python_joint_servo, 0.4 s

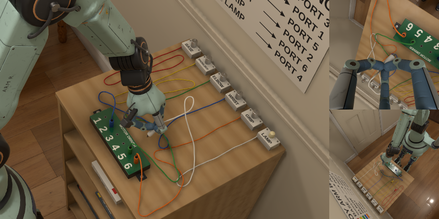R joints -5 14 128 -49 27 -42, 402 -46 145, 21 -31 -93, 3 95 -31, 2, tips 0 -8 133, 7 4 129, -7 6 133. Torso joints 264. Base. Camera -89 -635 1249, 39 46 -80, 84 -53 11
arm.servo_j([-0.084, 0.241, 2.240, -0.848, 0.465, -0.736])
arm.gripper.move(0.002)
arm.move_thumb(0.000, -0.008, 0.133)
arm.move_index(0.007, 0.004, 0.129)
arm.move_middle(-0.007, 0.006, 0.133)
torso.move(0.264)
base.move(0.000, 0.000, 0.000)

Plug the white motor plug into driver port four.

arm.servo_j([-0.305, 0.258, 2.418, -1.469, 0.590, 0.280])
arm.gripper.move(0.000)
arm.move_thumb(0.000, -0.004, 0.130)
arm.move_index(0.007, 0.004, 0.130)
arm.move_middle(-0.002, 0.001, 0.129)
